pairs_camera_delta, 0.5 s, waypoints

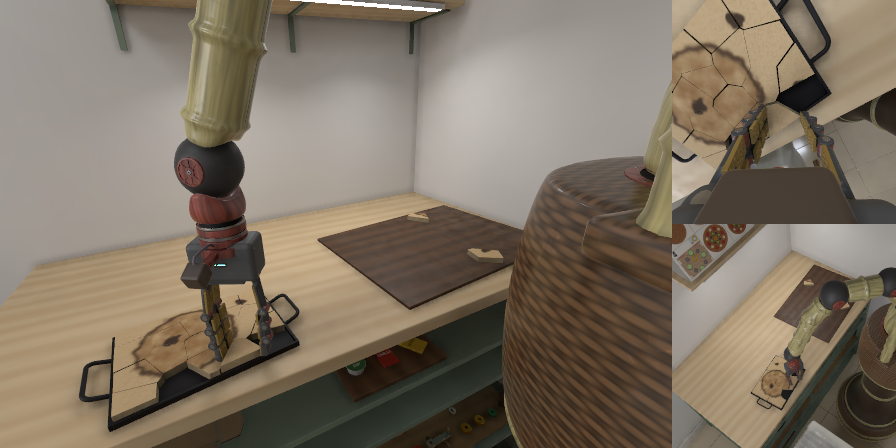R -145 185 501, 5 93 36, 100 -2 -7, 53. Base. Camera 385, -5 -93 -36

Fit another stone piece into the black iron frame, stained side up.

position x=+0 y=+1 z=+0 grip=+15 | base forward=+0 left=+0 turn_left=+0.0
